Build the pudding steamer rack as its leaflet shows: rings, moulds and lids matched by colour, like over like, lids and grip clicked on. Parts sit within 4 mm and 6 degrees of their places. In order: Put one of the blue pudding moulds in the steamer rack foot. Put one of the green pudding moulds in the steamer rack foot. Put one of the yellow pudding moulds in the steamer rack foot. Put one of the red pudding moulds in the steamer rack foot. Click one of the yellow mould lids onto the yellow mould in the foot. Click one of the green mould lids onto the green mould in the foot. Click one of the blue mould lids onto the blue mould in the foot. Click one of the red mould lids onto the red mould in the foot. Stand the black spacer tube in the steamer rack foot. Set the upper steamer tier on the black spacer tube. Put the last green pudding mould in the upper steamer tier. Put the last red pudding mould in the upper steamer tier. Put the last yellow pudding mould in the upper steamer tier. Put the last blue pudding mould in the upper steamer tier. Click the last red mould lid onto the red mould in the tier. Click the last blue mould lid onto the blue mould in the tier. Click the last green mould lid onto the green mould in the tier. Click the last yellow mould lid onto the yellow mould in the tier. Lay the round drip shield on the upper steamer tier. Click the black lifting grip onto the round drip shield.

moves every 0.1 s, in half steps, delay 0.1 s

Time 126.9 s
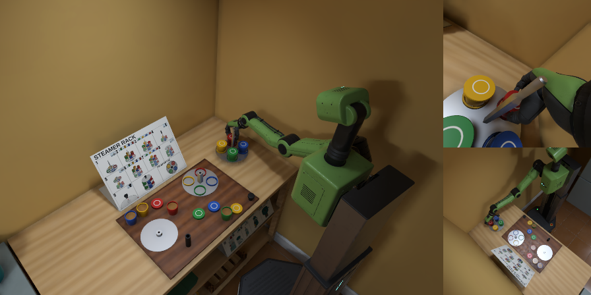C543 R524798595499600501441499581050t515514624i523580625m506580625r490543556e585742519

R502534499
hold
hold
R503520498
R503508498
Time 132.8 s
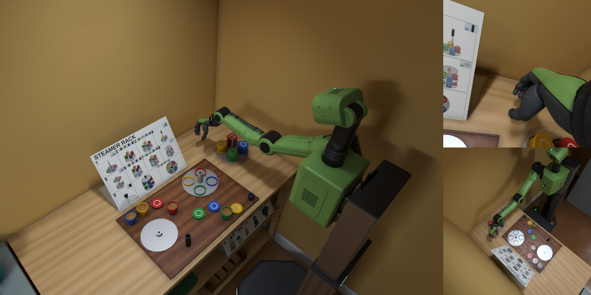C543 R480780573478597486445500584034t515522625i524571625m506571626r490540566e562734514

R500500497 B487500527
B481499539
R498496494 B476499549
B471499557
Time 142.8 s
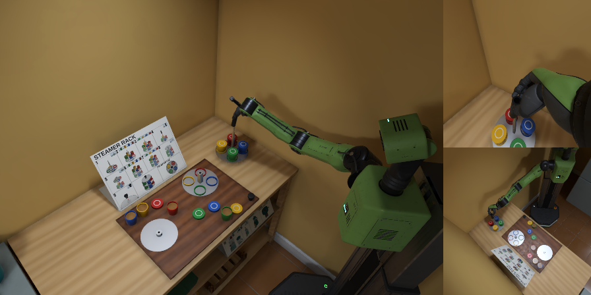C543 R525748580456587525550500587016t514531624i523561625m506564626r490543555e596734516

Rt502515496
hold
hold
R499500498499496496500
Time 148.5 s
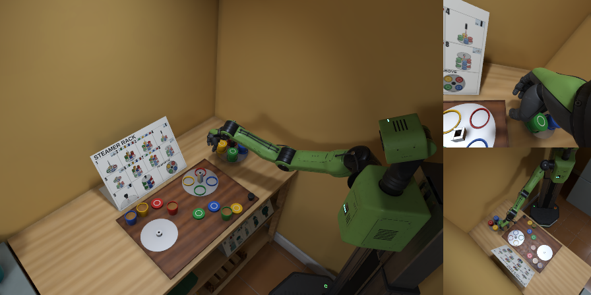C543 R495775545485599496465499594032t514523624i524571625m506571625r490540566e579743497

R463528443505466489500
R466528443506464491500
R468528442506466491500
R470528442506466491500
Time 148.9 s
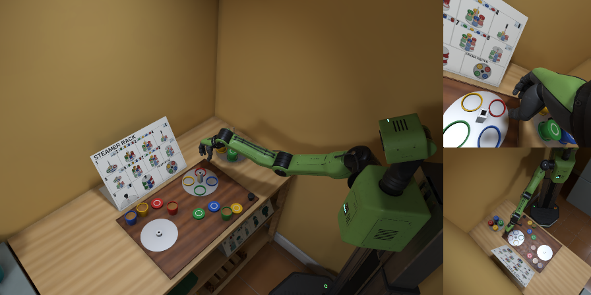C543 R488780533493600496443499582033t515522625i524571625m506571625r490540566e575745490

R473526446505468494500
R478520456505476496500
R486514471503484498500
R492506486502492499500
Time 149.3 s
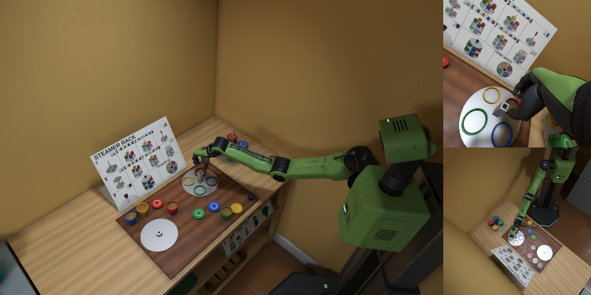C543 R483786523499600499426500567033t515522625i524571625m506571625r490540566e572746485

hold
R499498498
hold
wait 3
R502516499498502501500
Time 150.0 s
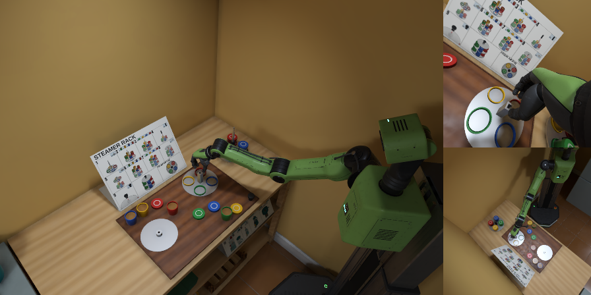C543 R482786521500600500424500565033t515522625i524571625m506571625r490540566e572746484

R503532500498504501500
R503540500495506504500
R501538502494508505500
R502534499495506504500
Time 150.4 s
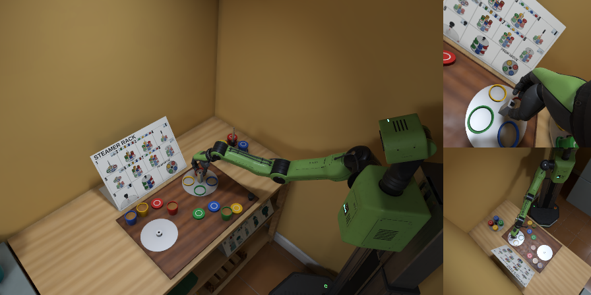C543 R483792521498600498425500567033t515522625i524571625m506571625r490540566e573747483

R502524499
R500512500
R500504500
hold
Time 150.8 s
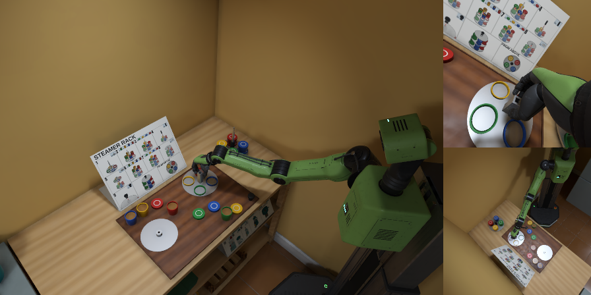C543 R483797521497600496427500569033t515522625i524571625m506571625r490540566e573748483

Rt500506500i500496500m500496500
Ri500489500m500489500
Rt500506500i500495500m500495500
Rt500506500i499494500m500494500
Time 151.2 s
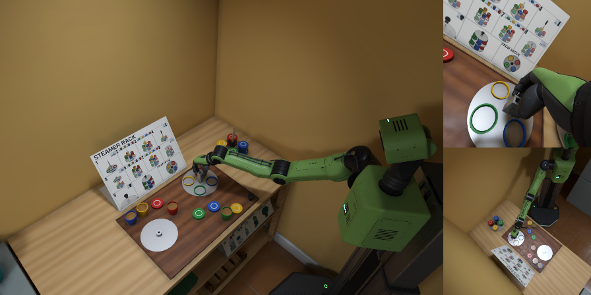C543 R483797521497600496427500569022t515527625i524564626m506565626r490540566e573748483

Rt500503500i499498500m500499500
Rt500506498i499495499m500496499
Rt501514495i499492497m500492496r500500497
Rt502519493i499489496m500490495
Rr500500497
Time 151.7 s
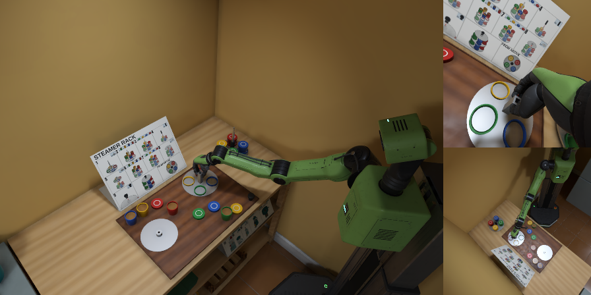C543 R483797521497600496427500569016t515531624i524562625m506562625r490540564e573748483

Rt502520493m499490496r500500497
Ri498490497
Rr500500497
Rr500501497
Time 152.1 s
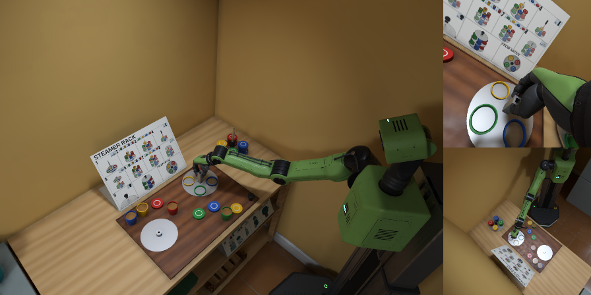C543 R483797521497600496427500569016t516531624i524562625m506562625r490540561e573748483

hold
hold
Rr500501498
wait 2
R500478500i498489496r500501499
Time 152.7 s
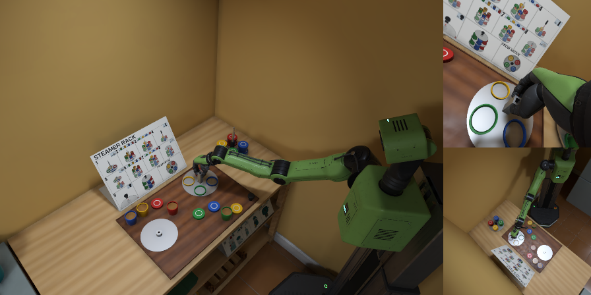C543 R483797521497600496427500569016t515531624i524562625m506562625r490542557e573748483

R499458496
R487444475501496502500
R477440448500488500500
R465442421500478500500
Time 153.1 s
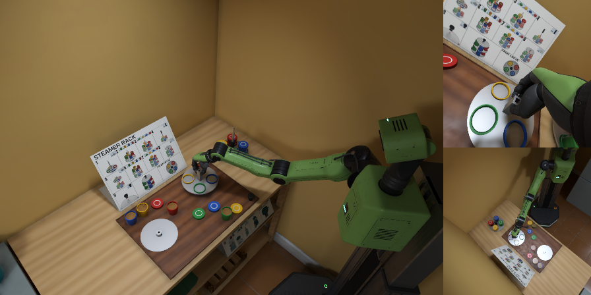C543 R481790517497600496426500567016t515531624i523562625m506562625r490543556e573748483

R460448408500472500500
R462452399500470500500
R465450397500470500500
R468450395500470500500
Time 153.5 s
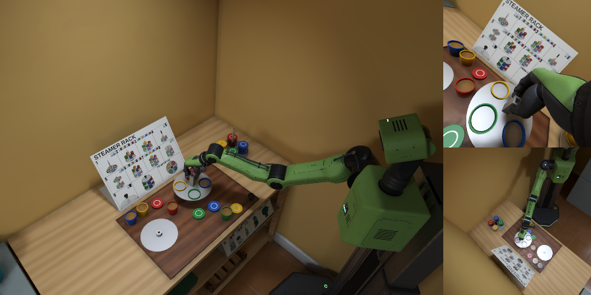C543 R474779498498600496414500551016t515531624i523562625m506562625r490543556e568747475

R471450392500470500500
R476452392500470500500
R478450392500470500500
R483450391500470500500
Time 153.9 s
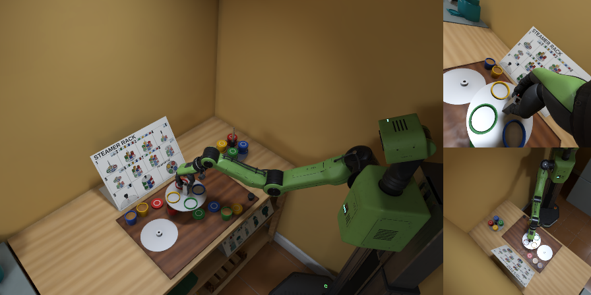C543 R468769476499600496405500531016t515531624i523562625m506562625r490543556e562745465

R486450392500470500500
R490452391500470500500
R494450390498470501500
R499452390499470498500
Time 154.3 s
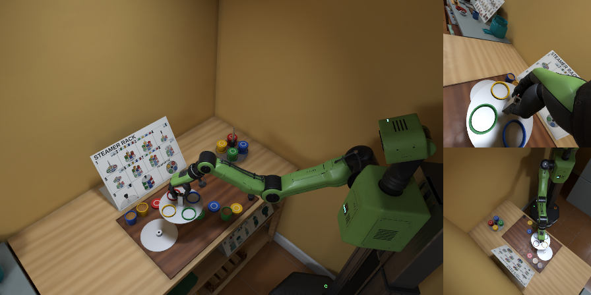C543 R466759454499600496400500509016t515531624i523562625m506562625r490543556e558741453

R502452390499470498500
R506452392500472500500
R509454400498474501500
R508462420500478500500t501520493
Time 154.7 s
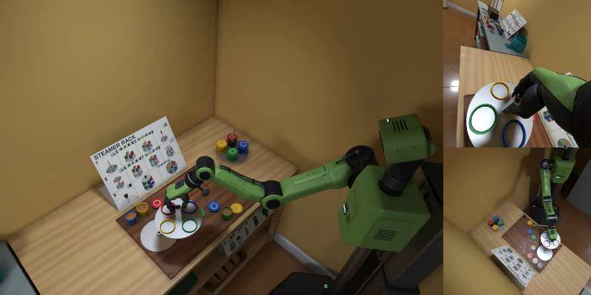C543 R467749429500600495401500486016t515531624i523562625m506562625r490543556e555734439

R509476444500484500500
R506486471
hold
hold
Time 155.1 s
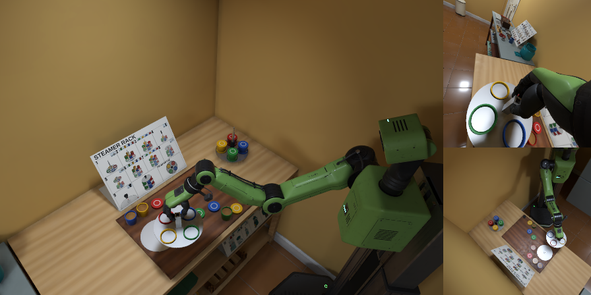C543 R468746422501600496402500479016t515531624i523562625m506562625r490543556e554732435

hold
hold
hold
R502498499
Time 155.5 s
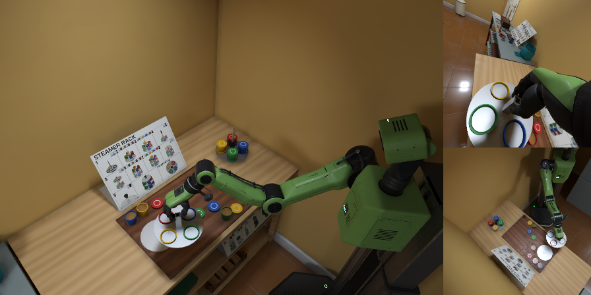C543 R468746422501600495402500479016t515531624i523562625m506562625r490543556e554733435

hold
R502498499
R502498499500500500500
hold
B500500499
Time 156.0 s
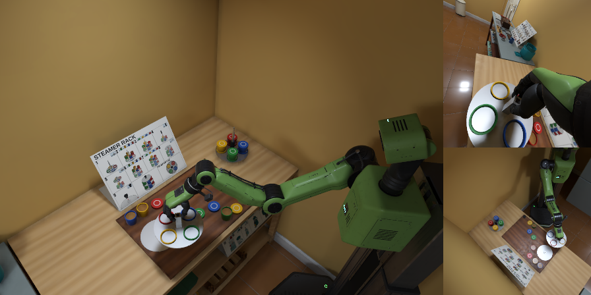C543 R468746422501600495402500479016t515531624i523562625m506562625r490543556e554733435

B503500493
B508500483
B514500469
R498500504 B519499456
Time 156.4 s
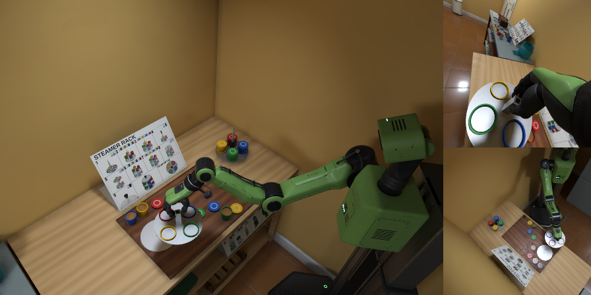C543 R467746427501600495402500482016t515531624i523562625m506562625r490543556e554733437

B524499445
R501498504 B529498437
B532498430
B534498424
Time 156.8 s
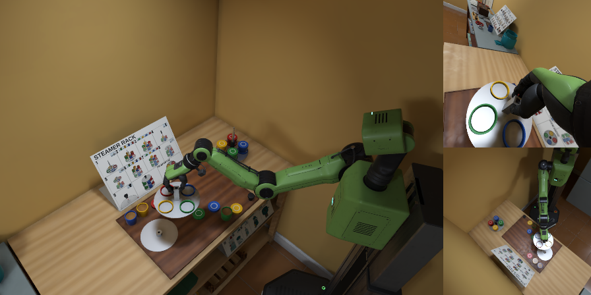C543 R463746459500600495400500498016t515531624i523562625m506562625r490543556e550733452

R501498502 B536497422
B536497420
B535497422
B534498426
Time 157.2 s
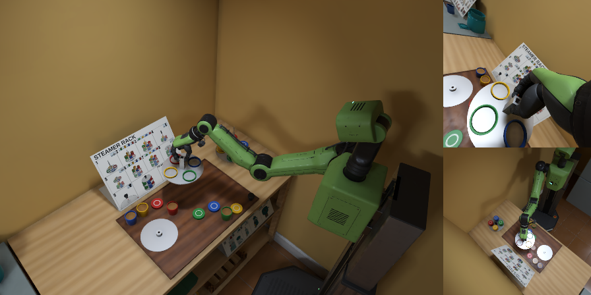C543 R465746502499600495402500521016t515531624i523562625m506562625r490543556e549733475

B532498432
B528498438
B524498447
B519499459
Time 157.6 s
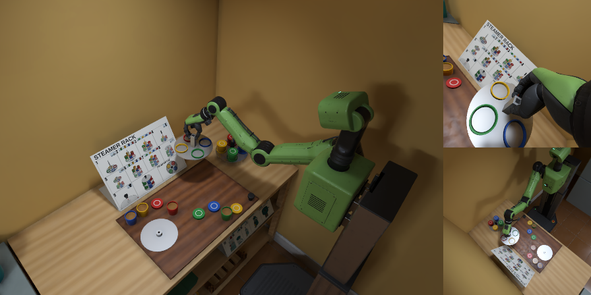C543 R475746537498600496408500540016t515531624i523562625m506562625r490543556e552733495

R500494497 B513499472
B507499485
R498494494 B503500491
B500500485
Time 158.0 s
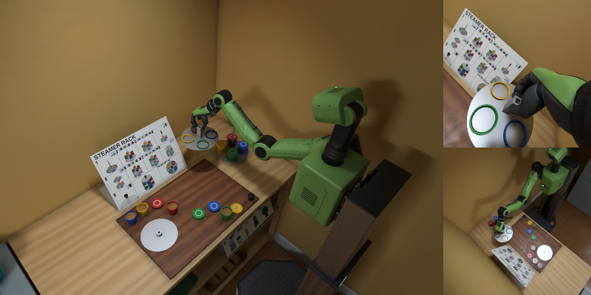C543 R480746550498600496412500547016t515531624i523562625m506562625r490543556e555733504

R502496499 B499500467
B500500450
R507498503 B500500438
R504498502 B500500433
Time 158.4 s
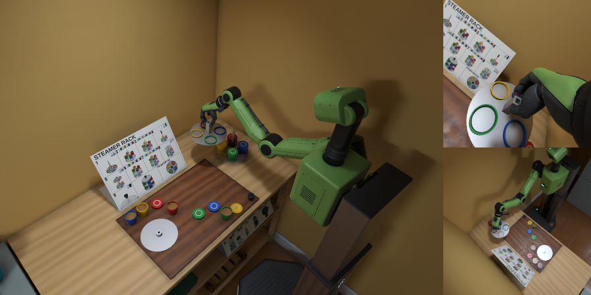C543 R494746561497600496417500556016t515531624i523562625m506562625r490543556e562733508

B500500435
B500500442
B500500455
B500500471
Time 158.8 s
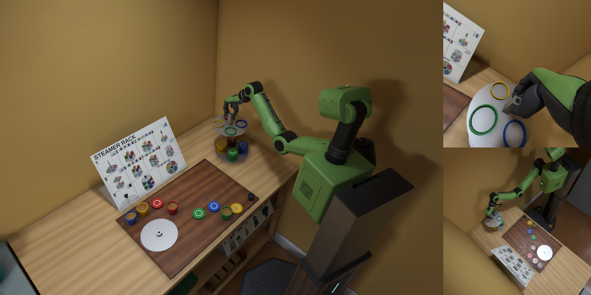C543 R521746579497600497428500570016t515531624i523562625m506562625r490543556e578733514

hold
R495498496
hold
hold
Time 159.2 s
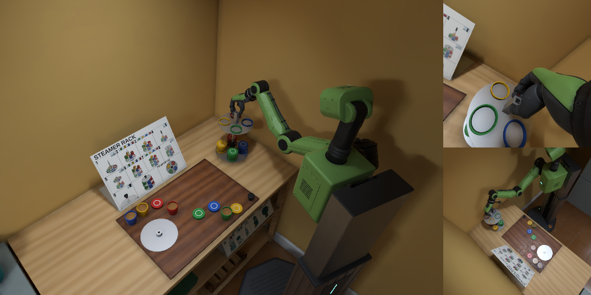C543 R526746581496600497431500572016t515531624i523562625m506562625r490543556e583733515

hold
R499504498
R496510495500498500500
R494512495
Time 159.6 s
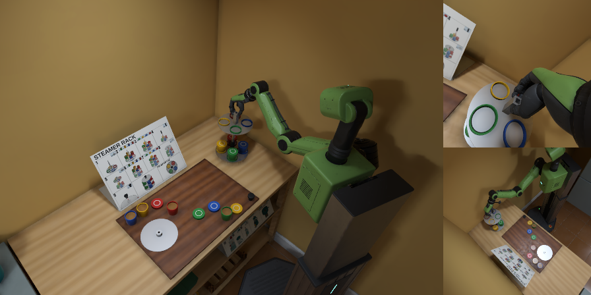C543 R526747581496600496430500572016t515531624i523562625m506562625r490543556e583733515

R495510496500498500500
hold
hold
hold
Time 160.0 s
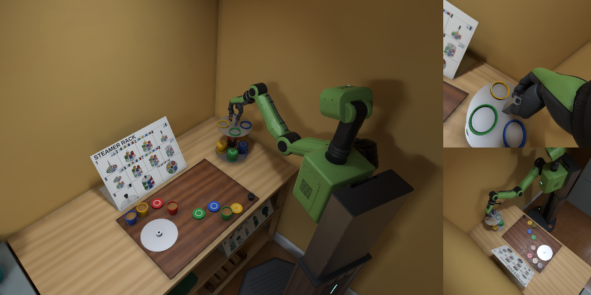C543 R525749580497600496429500571016t515531624i523562625m506562625r490543556e582734514

hold
hold
hold
hold
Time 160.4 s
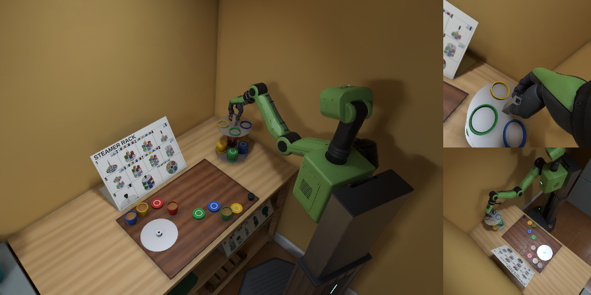C543 R525749580497600496429500571016t515531624i523562625m506562625r490543556e582734514

hold
hold
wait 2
R499500498504496499500
R496506498506492498500
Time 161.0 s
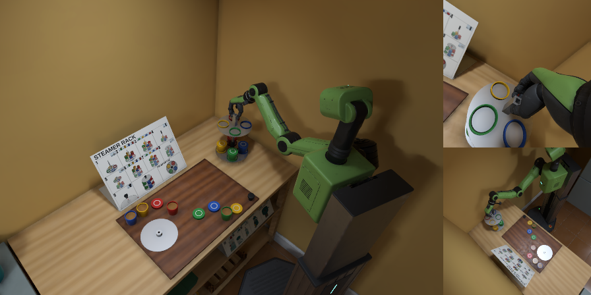C543 R525749580497600497429500571016t515531624i523562625m506562625r490543556e582734514

R496514498
R499520498
R502524499
R502524499
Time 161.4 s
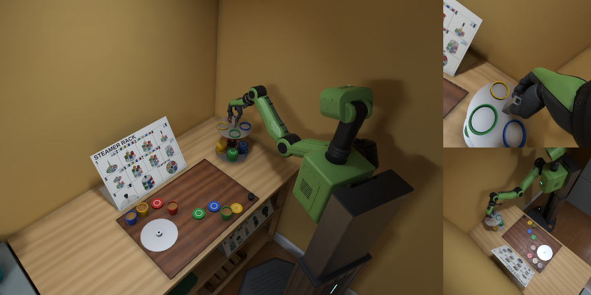C543 R524753580497600499427499568016t515531624i523562625m506562625r490543556e583736513

R500526500t502519493
R500528500500502500500
R502532499498502501500
R502532499
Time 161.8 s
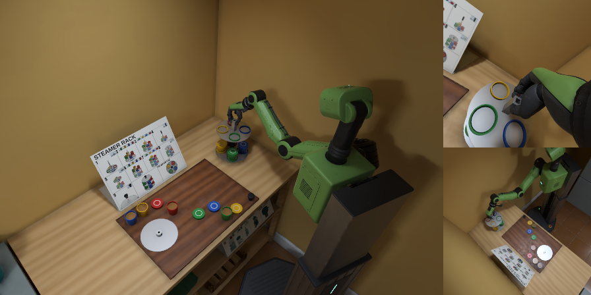C543 R524759580497600498427499569016t515531624i523562625m506562625r490543556e583738511

R500534500498502501500
R500536500
R500542500500502503500
R502546499501502502500
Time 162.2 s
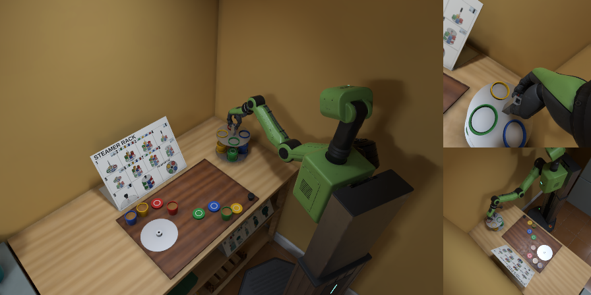C543 R524767580497600498428499570016t515531624i523562625m506562625r490543556e585741510

R502542499500502500500
R500534500500502500500
R500520500
hold
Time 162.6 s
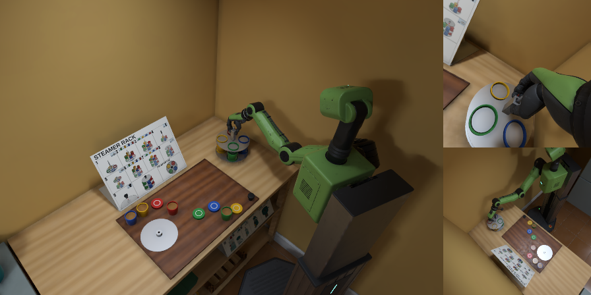C543 R524776580496600497429499571016t515531624i523562625m506562625r490543556e586745508

hold
hold
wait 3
R500502500500502500500
R500508500498502501500t502515495i499492497m500492496
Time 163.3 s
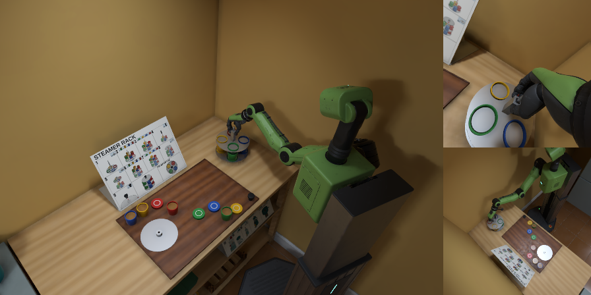C543 R524776580496600498429499571016t515531624i523562625m506562625r490543556e586745508

Rt501505499i500497499m500497499
R502502499t500499500i500501500m500501500
Rt500498500i500502500m500503500
Rt500497500i500503500m500504500
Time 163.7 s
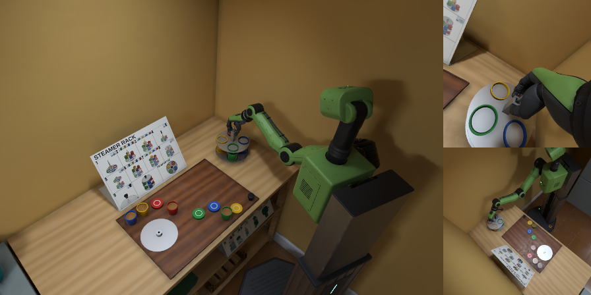C543 R524777580495600497430499572019t515529624i524563625m506563625r490543556e586745508

Rt500496500i500504500m500504500
Rt500496500i500506500m500505500r500498504
Rr500497506
Rr500498508
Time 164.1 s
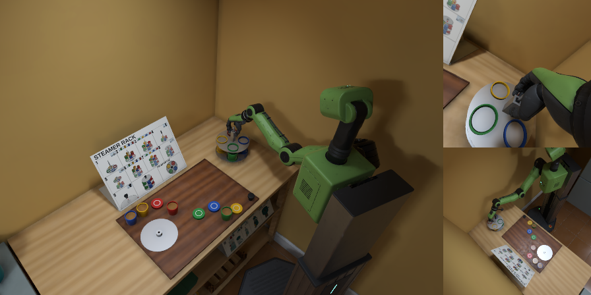C543 R524778580496600497430499572028t515525624i524568625m506568625r490541558e586745508

hold
Rr500500504
hold
hold
R515500507500506500500
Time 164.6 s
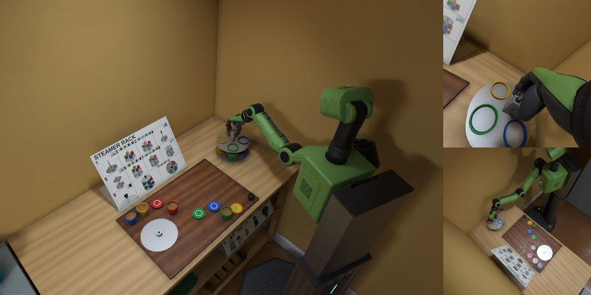C543 R525778580496600497430499572030t515524624i524570625m506570625r490540565e586745508

R537500513500512500500t500497500i500503500m500503500
R568502512498518501500
R591504506497524502500t500495500i500504500m500504500
R602506488498528504500t500493500i500506500m500507500
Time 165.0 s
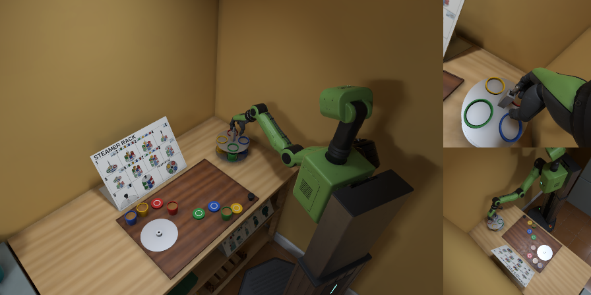C543 R532778582495600497436499576035t515522624i524573625m506572625r490540566e590749508

R602506470496528505500t500496500i500504500m500504500
R597508457496526505500t500491500i500509500m500509500
R589508453496524505500t500496500i500503500m500503500
R568506458497520502500t501491500i500508500m500508500
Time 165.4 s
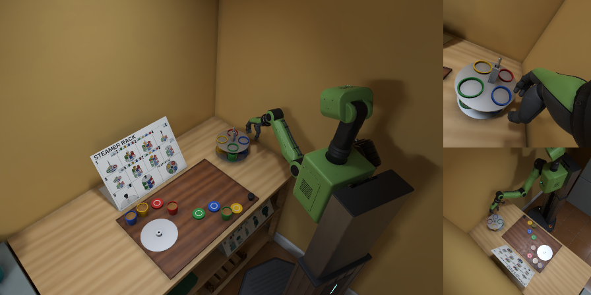C543 R553779577490599497452498588048t514516624i524579625m506579625r490540566e602762500

R546504469497514502500i500505500
R524502485
hold
hold
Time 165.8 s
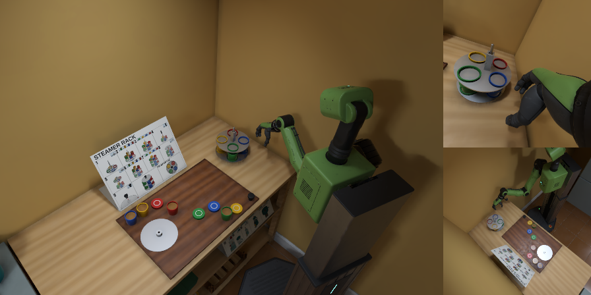C543 R563780571487599496462498592063t515508624i524586625m506586625r490540566e609768494

hold
hold
hold
B496500502
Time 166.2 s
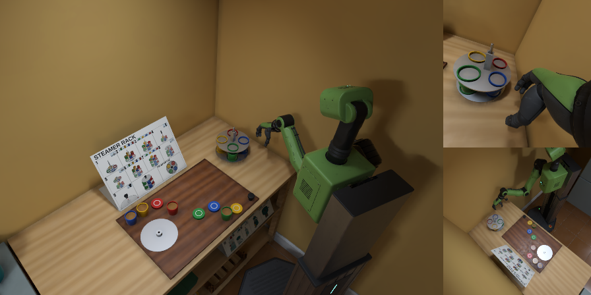C543 R563780571488599496462499592064t515507624i524586625m506586625r490540566e609768494

B486500509
B471500518
B457499527
R501494492 B446498534
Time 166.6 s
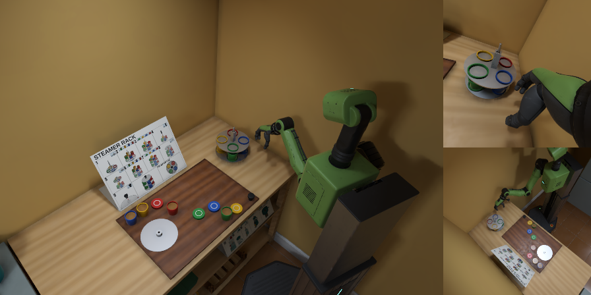C543 R562781563488599495459500591064t515507624i524586625m506586625r490540566e610768489

B440498538
B440498536
B445498534
B453499529
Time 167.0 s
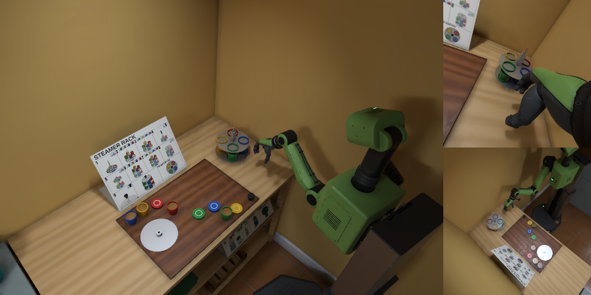C543 R559780535489599494449499586064t515507624i524586625m506586625r490540566e614768469

B465499521
B481500512
R498504504 B494500506
B500500509
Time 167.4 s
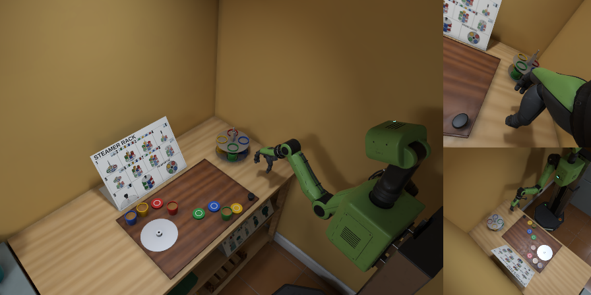C543 R559779521489599494444499583064t515507624i524586625m506586625r490540566e618768456

B501500519
B501500531
B500500541
R497500500 B500500551
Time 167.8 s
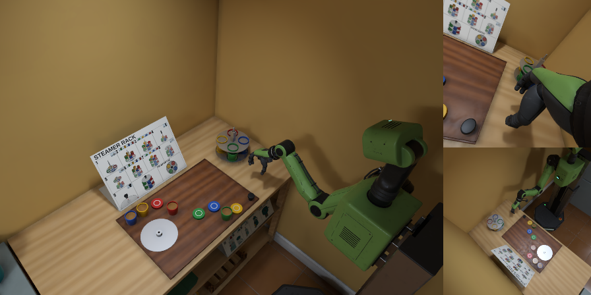C543 R550780517489599493439499579064t515507624i524586625m506586625r490540566e615768455

B500500559
R497500500 B500500565
B500500571
B500500577
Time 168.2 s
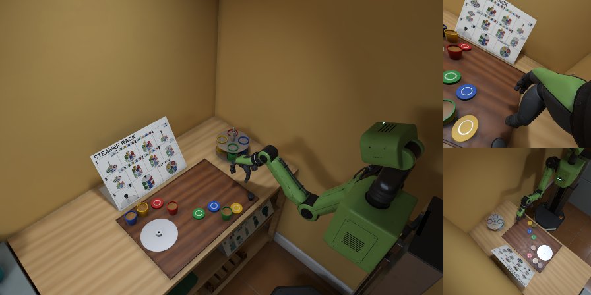C543 R528780502491599491426499567064t515507624i524586625m506586625r490540566e603768453

B500500580
B500500582
B500500583
B500500582
